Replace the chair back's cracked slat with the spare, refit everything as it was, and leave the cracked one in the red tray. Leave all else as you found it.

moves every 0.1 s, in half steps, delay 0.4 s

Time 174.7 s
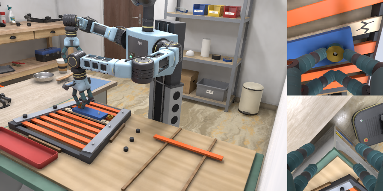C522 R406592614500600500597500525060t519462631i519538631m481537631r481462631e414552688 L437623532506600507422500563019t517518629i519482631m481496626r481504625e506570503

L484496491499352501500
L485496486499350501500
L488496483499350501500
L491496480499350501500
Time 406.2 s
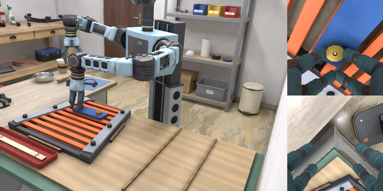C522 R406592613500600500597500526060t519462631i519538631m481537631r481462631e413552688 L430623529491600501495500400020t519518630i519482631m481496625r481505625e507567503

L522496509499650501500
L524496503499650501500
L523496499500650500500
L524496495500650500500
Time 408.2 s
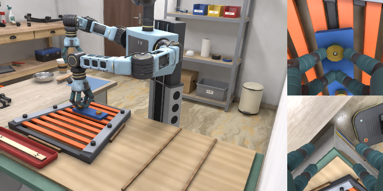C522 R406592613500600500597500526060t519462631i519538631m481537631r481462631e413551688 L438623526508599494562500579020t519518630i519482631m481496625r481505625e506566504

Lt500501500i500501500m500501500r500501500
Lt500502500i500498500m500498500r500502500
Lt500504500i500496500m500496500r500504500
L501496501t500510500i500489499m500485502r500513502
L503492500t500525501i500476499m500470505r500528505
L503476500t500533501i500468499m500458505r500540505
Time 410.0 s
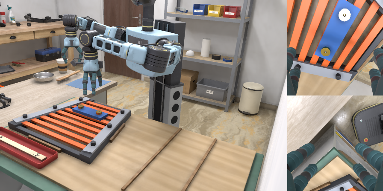C522 R406592613500600500597500526060t519462631i519538631m481537631r481462631e413552688 L454598522504600496500504600112t518566631i519434631m481435631r481566631e522556497

L601486483503434500500
L563492491501460499500
hold
L511498500501492499500
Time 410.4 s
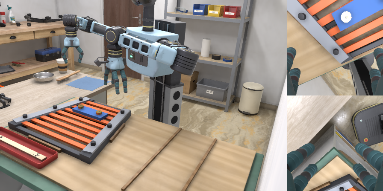C522 R406592613500600500597500526060t519462631i519538631m481537631r481462631e413552688 L482593516500600499438501579112t518566631i519434631m481434631r481566631e555558496

hold
hold
hold
hold
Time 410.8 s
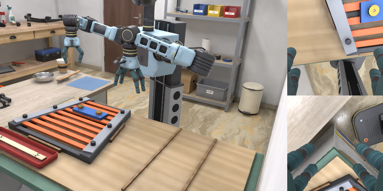C522 R406592613500600500597500526060t519462631i519538631m481537631r481462631e413552688 L492592515499600500422500563112t518566631i519434631m481434631r481566631e563559497

L501500501
L503500500
hold
hold
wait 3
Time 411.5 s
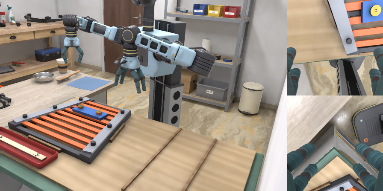C522 R406592613500600500597500526060t519462631i519538631m481537631r481462631e413552688 L492592514500600500421500562112t518566631i519434631m481434631r481566631e563559498

hold
hold
hold
hold
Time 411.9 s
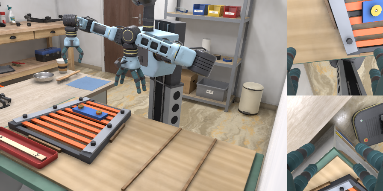C522 R406592613500600500597500526060t519462631i519538631m481537631r481462631e413552688 L492592514500600500421500562112t518566631i519434631m481434631r481566631e564559498

hold
hold
hold
hold
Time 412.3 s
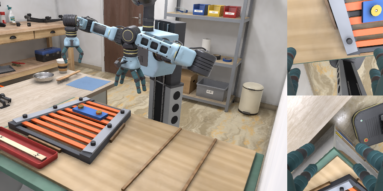C522 R406592613500600500597500526060t519462631i519538631m481537631r481462631e413552688 L492592514500600500421500562112t518566631i519434631m481434631r481566631e564559498

done
